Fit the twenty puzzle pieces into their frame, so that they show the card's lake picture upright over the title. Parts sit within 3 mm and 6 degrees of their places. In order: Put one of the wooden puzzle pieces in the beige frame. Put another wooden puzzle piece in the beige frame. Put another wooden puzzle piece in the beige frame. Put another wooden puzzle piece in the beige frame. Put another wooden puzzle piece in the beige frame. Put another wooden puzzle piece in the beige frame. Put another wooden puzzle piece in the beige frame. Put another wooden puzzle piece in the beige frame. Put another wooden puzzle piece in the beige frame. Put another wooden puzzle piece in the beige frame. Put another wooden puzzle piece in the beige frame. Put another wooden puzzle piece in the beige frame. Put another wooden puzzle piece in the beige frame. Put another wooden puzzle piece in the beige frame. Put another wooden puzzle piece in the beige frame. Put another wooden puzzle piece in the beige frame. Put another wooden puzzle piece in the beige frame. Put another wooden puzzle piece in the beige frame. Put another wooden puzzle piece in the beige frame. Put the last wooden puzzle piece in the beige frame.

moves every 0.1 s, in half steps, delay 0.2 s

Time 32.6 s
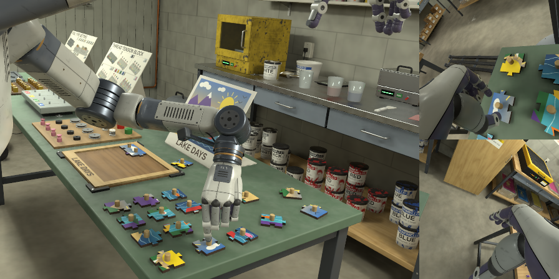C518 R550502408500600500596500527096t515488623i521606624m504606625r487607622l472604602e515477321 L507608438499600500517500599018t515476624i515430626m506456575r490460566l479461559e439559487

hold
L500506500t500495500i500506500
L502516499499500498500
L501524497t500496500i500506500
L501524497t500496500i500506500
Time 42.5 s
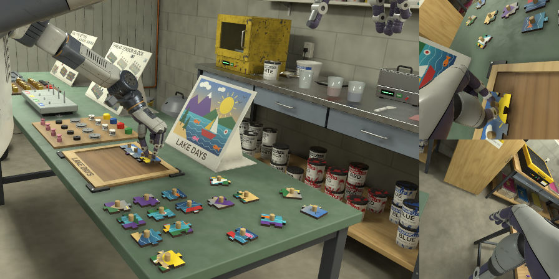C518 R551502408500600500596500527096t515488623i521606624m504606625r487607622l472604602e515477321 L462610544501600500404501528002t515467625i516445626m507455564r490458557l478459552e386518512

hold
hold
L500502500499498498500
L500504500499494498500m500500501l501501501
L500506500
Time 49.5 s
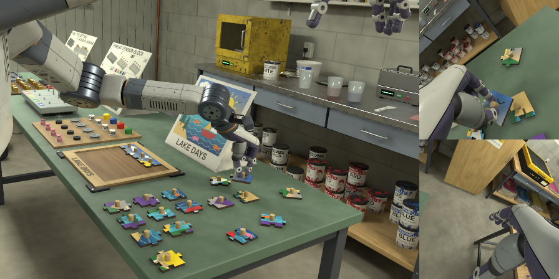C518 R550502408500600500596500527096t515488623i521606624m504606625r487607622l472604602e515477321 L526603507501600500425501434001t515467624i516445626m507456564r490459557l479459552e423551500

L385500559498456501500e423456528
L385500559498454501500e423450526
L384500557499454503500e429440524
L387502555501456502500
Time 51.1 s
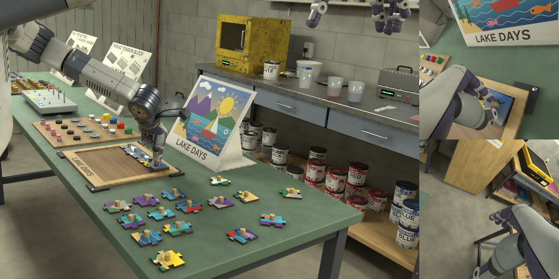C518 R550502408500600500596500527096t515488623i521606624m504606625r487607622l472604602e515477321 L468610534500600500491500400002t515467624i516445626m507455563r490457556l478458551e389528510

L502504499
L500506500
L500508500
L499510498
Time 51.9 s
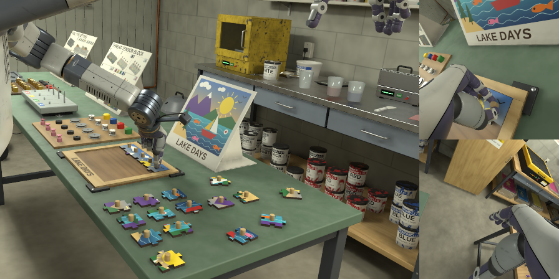C518 R550502408500600500596500527096t515488623i521606624m504606625r487607622l472604602e515477321 L468612534501600504493504400002t515467624i516445626m507455563r490457556l478458551e390531510

L500500500t501494498i501506498
L500502500t500499500i500501500
Lt500502500i500498500
L500500500t500504500i499496500
L500488500500502500500t500510500i499486499m500500502r500501502l500501501
L502472496500506500500t500512500i499486499m500499504r500503503l500501503
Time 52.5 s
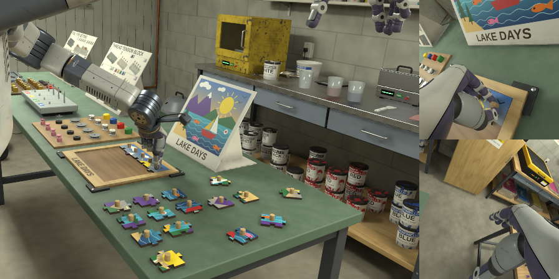C518 R550502408500600500596500527096t515488623i521606624m504606625r487607622l472604602e515477321 L468612534501600504493504400004t515469624i516444626m507455563r490457556l478458551e390531510

L514458485498518501500t500505500i499491499m500501506r500502506l500501503
L527456469498534501500t500499500m500501504r500501504l501502505
L545468455498552501500m500502505l500500503
L556482443498568501500r500500502l500500503
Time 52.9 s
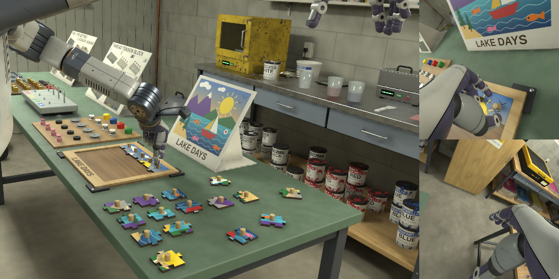C518 R550502408500600500596500527096t515488623i521606624m504606625r487607622l472604602e515477321 L471605531501600503481503402020t515478624i515430625m507456569r490460561l478460555e389525511

L561494437497574499500m499501503r500500502l500500502
L563498436497576499500m499500502r500500502
L564500435498578501500r500500502l501500501
L564500435500578500500m500499502r500500502l501500501
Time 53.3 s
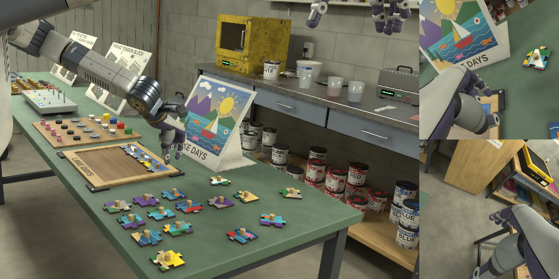C518 R551502408500600500596500527096t515488623i521606624m504606625r487607622l472604602e515477321 L483603519501600501437502423017t515476624i515430625m506457573r490460563l478460558e389524511

L564500435500578500500r500500502
L564500435497578499500l500501501
L565502436498578501500
L564502437498578501500
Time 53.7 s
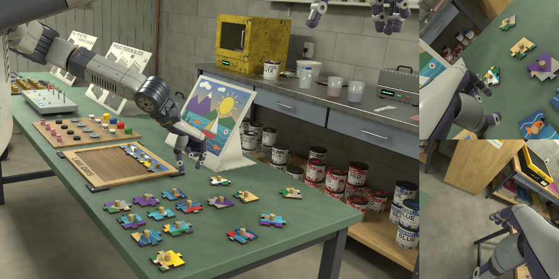C518 R550501408500600500596500527096t515488623i521606624m504606625r487607622l472604602e515477321 L496603506500600500406501466018t515476624i515430625m506457574r490460566l479461559e394530510

L564504435500578500500
L562506438500574500500
L552516445500564500500
L540524459499550498500
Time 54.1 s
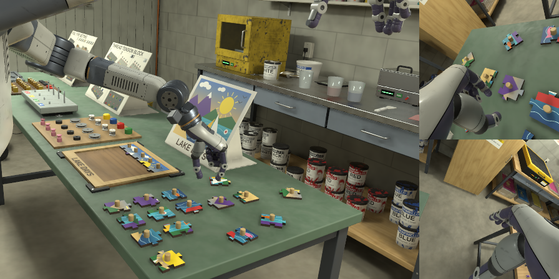C518 R550502408500600500596500527096t515488623i521606624m504606625r487607622l472604602e515477321 L509604494499600500402499519018t515476624i515430625m506457574r490460566l479461560e406538509

L521526478499528498500
L509520492500512500500
L500512500
hold
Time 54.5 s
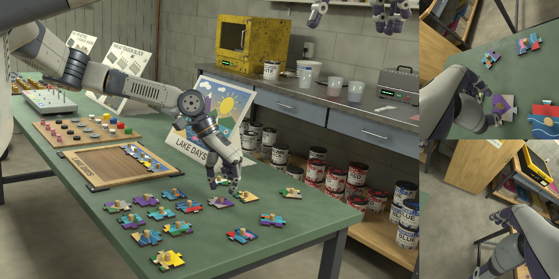C518 R551502408500600500596500527096t515488623i521606624m504606625r487607622l472604602e515477321 L515608488500600500409500541018t515476624i515430625m506457574r490460566l479461560e413543506

hold
L500500500
hold
L500506500t500495500i500503500
L500516500
L502524499501500497500t500496500i500503500
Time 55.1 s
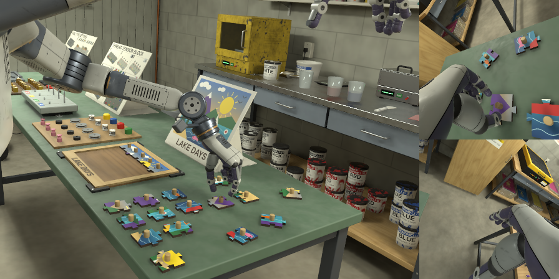C518 R551502408500600500596500527096t515488623i521606624m504606625r487607622l472604602e515477321 L515609488500600500409500542018t515476624i515430625m506457574r490460566l479461560e414544505

L502526499t500496500i500504500
L502520499t500496500
Li500504500
Lt500496500i500504500
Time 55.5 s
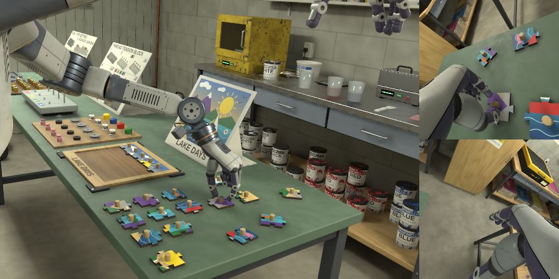C518 R551502408500600500596500527096t515488623i521606624m504606625r487607622l472604602e515477321 L515613488501600500409501542009t515470624i515434625m506457574r490460566l479461560e414546504

Lt500496500
Lt500495500i501504500
Lt500495500i501504500
Lt500495500i500504501
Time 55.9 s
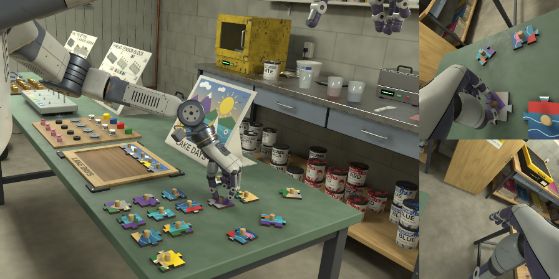C518 R550501408500600500596500527096t515488623i521606624m504606625r487607622l472604602e515477321 L515614488501600500409501542004t515467625i515438625m506457574r490460566l479461560e414546504

L500500500t500499499i500501500
L498486501500498500500t500495498i500504498m500500499l500500499
L496470505500494500500t501491497i501508497m500500497r500500497l501500498
L484452516500482500500t501488496i502510496l501500497
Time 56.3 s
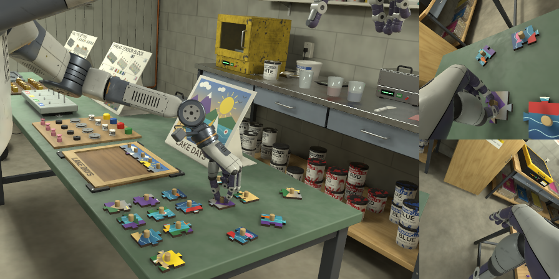C518 R550501408500600500596500527096t515488623i521606624m504606625r487607622l472604602e515477321 L515613488501600500409501542001t515464625i516440626m506456574r490460566l479461560e414546504

L469448529500468500500m500500497r500500497
L449462546500448500500i502510497m500500497r500500497l501500497
L437480560498434501500m500500497r500500497
L430494564498428501500t501490497m500500497r500500497l500499498
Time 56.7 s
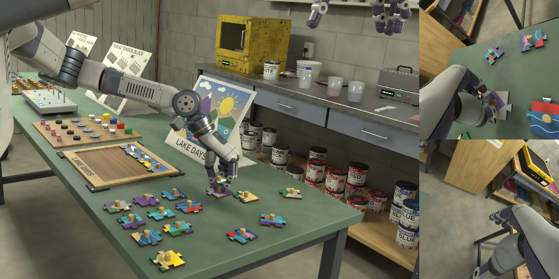C518 R551502408500600500596500527096t515488623i521606624m504606625r487607622l472604602e515477321 L510605492501600501403500526000t515463624i516441625m506456571r490460563l479461557e406538508

L431498566500424500500i501511496m500500497r500500497l500500498
L432500563500424500500
L433498565500424500500m500500497r500499498l500499498
L431500566500424500500
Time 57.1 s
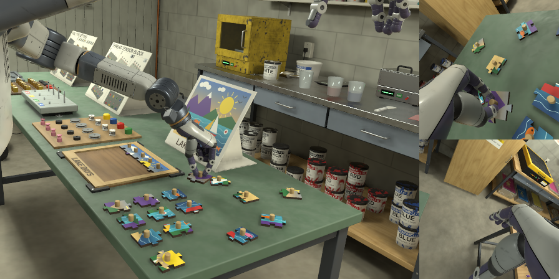C518 R550502408500600500596500527096t515488623i521606624m504606625r487607622l472604602e515477321 L496603505500600500403500476000t515463624i516441625m506456567r491460559l479461554e393528511

L431500566500424500500m500500497
L431500566500422500500m500499498r499499499l500499499
L430500567500422500500
L430502567500424500500
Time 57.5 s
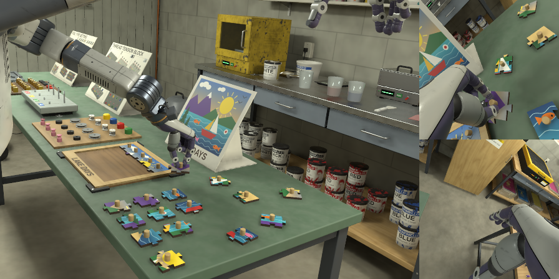C518 R550502408500600500596500527096t515488623i521606624m504606625r487607622l472604602e515477321 L482603518500600500428501431000t515463624i516441625m506456564r491459557l479460552e388520512

L430502567501424502500r500499499l500499499
L430502567499422503500
L431502566498424501500
L430500567498424501500
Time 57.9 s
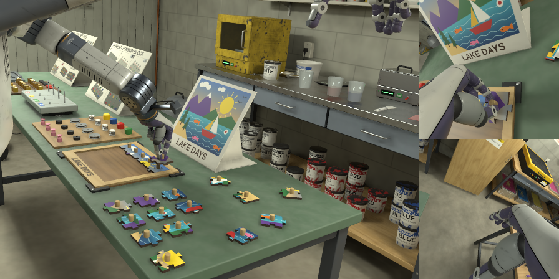C518 R550502408500600500596500527096t515488623i521606624m504606625r487607622l472604602e515477321 L470603530501600501467501406000t515463624i516441625m506455563r490458557l478459551e387516512

L431500566499424503500
L430500567499422503500
L428502566500422500500
L431500566500424500500
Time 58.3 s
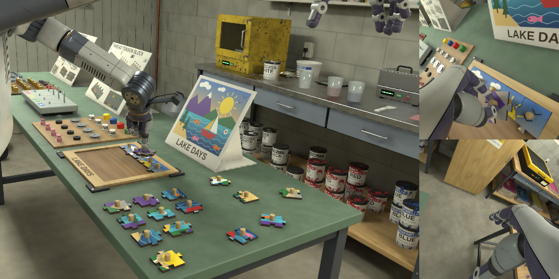C518 R550502408500600500596500527096t515488623i521606624m504606625r487607622l472604602e515477321 L454603545500600500526500403000t515463624i516441625m506455563r490458556l478458551e387515512

L430502564501426502500e506520498
L431504566499426503500e513528498
L436508563499430503500e517538496
L449520549500444500500e518548495
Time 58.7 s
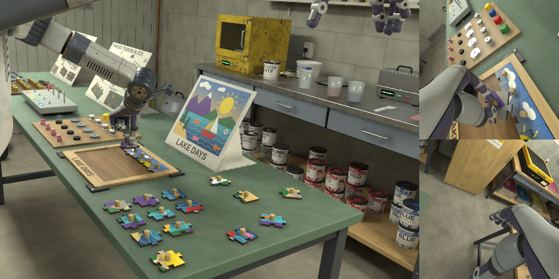C518 R550502408500600500596500527096t515488623i521606624m504606625r487607622l472604602e515477321 L441603556500600500567500425000t515463624i516441625m506455563r490458556l478458551e388518512

L464530532500462500500
L481530515501480502500
L495524506
L498514501
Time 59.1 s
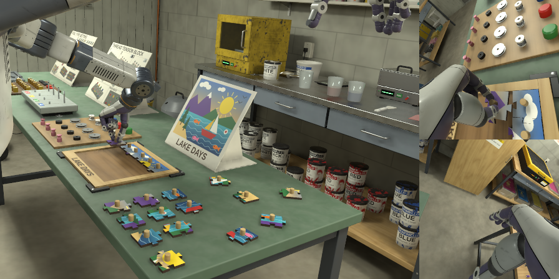C518 R550501408500600500596500527096t515488623i521606624m504606625r487607622l472604602e515477321 L430608566500600499591500459000t515463624i516441625m506455563r490458556l478458551e392528511

hold
hold
L502502499505498497500
L502504496508496494500
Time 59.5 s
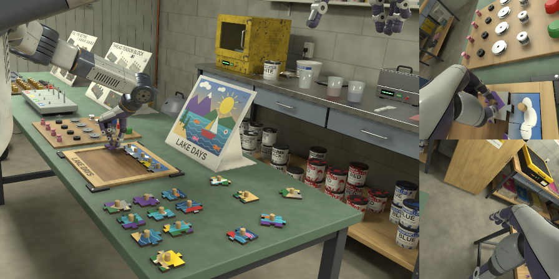C518 R551502408500600500596500527096t515488623i521606624m504606625r487607622l472604602e515477321 L429610567499600500592501460000t515463624i516441625m506455563r490458556l478458551e393529510

L502506496507496496500
L502506499
L502508499
L500510500
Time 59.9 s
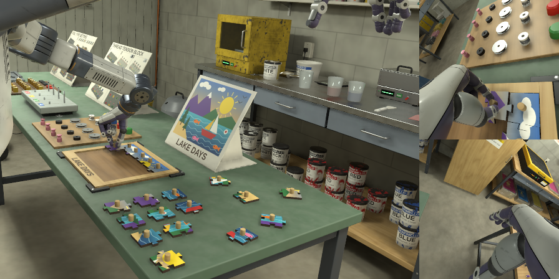C518 R550502408500600500596500527096t515488623i521606624m504606625r487607622l472604602e515477321 L430611566501600504593500462000t515463624i516441625m506455563r490458556l478458551e392529510

hold
hold
hold
L500500500t501492498i501508498r500499500
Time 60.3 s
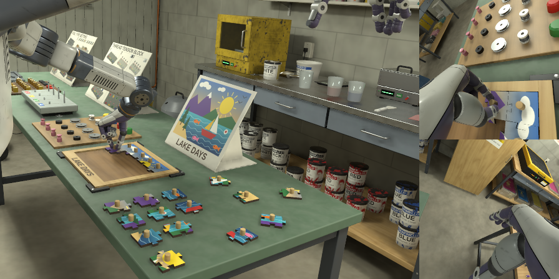C518 R550502408500600500596500527096t515488623i521606624m504606625r487607622l472604602e515477321 L430612566501600504593500462000t515463624i516441625m506455563r490458556l478458551e392530510

L501502502t500497499i500503499
Lt500501500i500499500r500501500
L500500500t500503500i500497500r500501500
L501486497497502499500t500505500i499495500
L503472493497504499500t500512500i499489500m500502503r500501504l500502504
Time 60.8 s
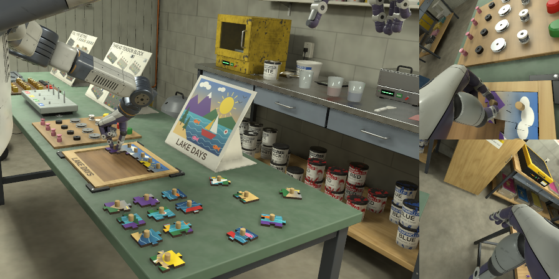C518 R550502408500600500596500527096t515488623i521606624m504606625r487607622l472604602e515477321 L430612567501600504593500462001t515464624i516440625m506455563r490458556l478458551e392530510

L512458475498516501500t500510500i499493500m500501503l500501503
L521456449500532500500t500506500m500501507r500501507l501502505
L535466420500552500500m500500506l500500503
L544482398498566501500r500500504l500500503
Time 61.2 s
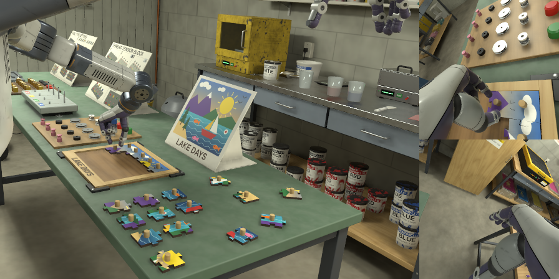C518 R551502408500600500596500527096t515488623i521606624m504606625r487607622l472604602e515477321 L431608565502600503591500458015t515474624i515431625m506456565r490459559l478459553e390525511

L551496386497572502500m500499503l500500502
L551498383497574502500m500500502r500500502
L551502386498574501500m500500502l500500501
L551502383498576501500m500500502l500500501
